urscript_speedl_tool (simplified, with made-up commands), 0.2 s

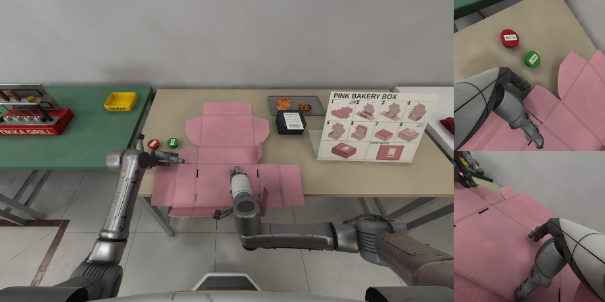R 30 705 370, -5 93 36, -1 -36 93, 104, tips 9 -11 132, 26 113 135, 7 113 135, -11 44 71. L -203 664 483, 89 41 19, 44 -67 -59, 104, tips 9 11 133, 26 -111 135, 7 -113 136, -11 -43 71. Base. Head 0 52. Camera 731, 0 79 62, 100 0 0

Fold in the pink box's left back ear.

right: speedl(in_tool([-0.001, 0.002, 0.000, 0.00, 0.00, 0.00]), a=5)
right: rq_move(26)
right: set_thumb([0.000, 0.000, 0.000])
right: set_index([0.000, 0.000, 0.000])
right: set_middle([0.000, -0.005, 0.000])
right: set_ring([0.000, 0.000, 0.000])
left: speedl(in_tool([0.011, 0.048, 0.101, 0.00, 0.00, 0.00]), a=5)
left: rq_move(0)
left: set_thumb([0.000, 0.000, 0.000])
left: set_index([0.000, 0.000, 0.000])
left: set_middle([0.000, 0.000, 0.000])
left: set_ring([0.000, 0.000, 0.000])
set_base([0.000, 0.000, 0.00])
set_head([0.00, 0.00])
